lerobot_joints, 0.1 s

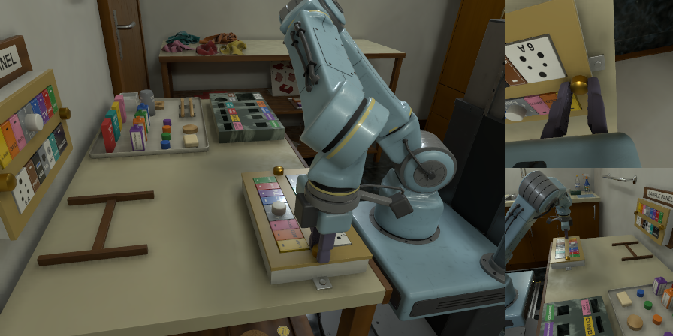R joints -162 -43 -96 112 -70 83 59, 402 261 52, 0 0 -100, -1 100 0, 21. Torso joints 322. Camera 576 600 388, -17 -86 -48, -98 19 2
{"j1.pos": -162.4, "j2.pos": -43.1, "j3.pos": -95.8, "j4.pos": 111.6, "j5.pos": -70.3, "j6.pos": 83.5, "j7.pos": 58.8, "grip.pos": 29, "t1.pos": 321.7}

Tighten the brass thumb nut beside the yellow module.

{"j1.pos": -162.6, "j2.pos": -41.0, "j3.pos": -98.4, "j4.pos": 111.0, "j5.pos": -67.1, "j6.pos": 81.4, "j7.pos": 82.7, "grip.pos": 22, "t1.pos": 320.8}
